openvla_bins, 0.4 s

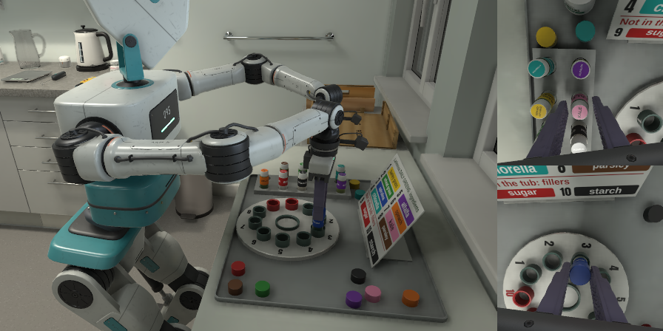R 180 116 1012, 2 90 45, -31 43 -85, 32. L 227 38 1227, 1 90 44, 3 44 -90, 41. Base. Camera 642, -1 -90 -44

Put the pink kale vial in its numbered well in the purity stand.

128 128 128 127 128 128 87 128 128 128 128 128 128 41 128 128 128
